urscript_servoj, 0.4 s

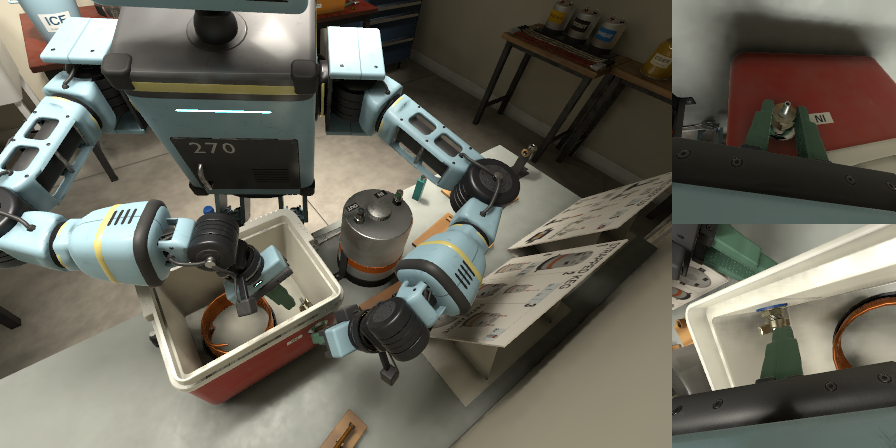R joints 101 13 -93 105 74 -58 70, 400 113 941, 6 50 -86, 43 -79 -43, 0. L joints 93 48 -88 92 114 -74 -118, 453 184 899, -30 -50 -81, 48 -81 33, 25. Torso joints 458. Base. Camera 709 156 1542, -64 8 -76, 6 100 6
servoj([1.7591, 0.2326, -1.6257, 1.8412, 1.2897, -1.0039, 1.2210]) # right
rq_move(255) # right
servoj([1.6298, 0.8427, -1.5306, 1.6130, 1.9942, -1.2866, -2.0645]) # left
rq_move(197) # left
set_torso([0.458])
set_base([0.000, 0.000, 0.0000])

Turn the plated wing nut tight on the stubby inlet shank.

servoj([1.7744, 0.2198, -1.6198, 1.8401, 1.2985, -1.0259, 1.2295]) # right
servoj([1.6287, 0.8431, -1.5303, 1.6172, 1.9956, -1.2845, -2.0645]) # left
rq_move(255) # left
